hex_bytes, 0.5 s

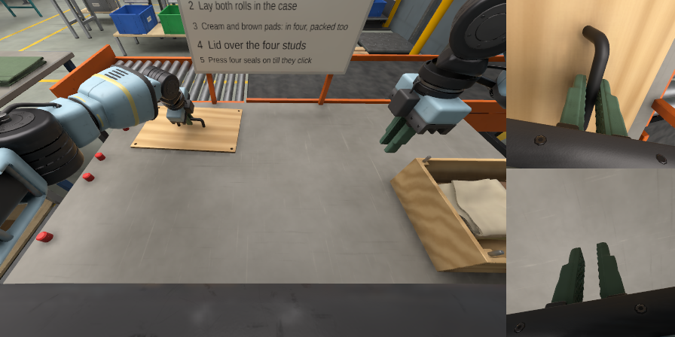R 291 275 275, 0 100 -1, -2 -1 -100, 15. L -245 443 569, 3 91 41, 6 -42 91, 12. Base. Head 0 53. Camera 479, 0 80 60, 100 0 0

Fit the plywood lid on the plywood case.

800800800800800800DC87E785E6D5800800800FFF800800800800800
